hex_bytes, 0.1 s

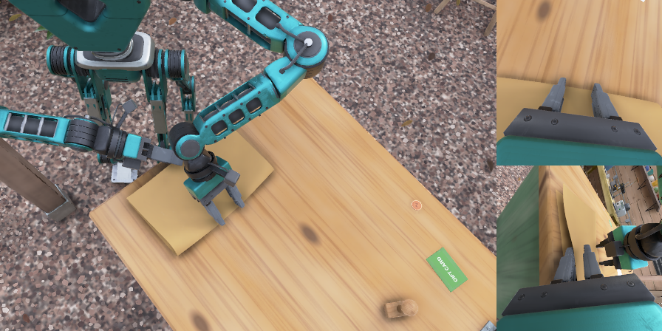R -110 891 372, 93 37 -9, 32 -88 -34, 20. L 12 904 256, 42 80 -44, -72 0 -69, 50. Camera 1823, 6 93 37, 100 -6 0

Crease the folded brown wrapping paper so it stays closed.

800800800800800800CA8800800800800800800784
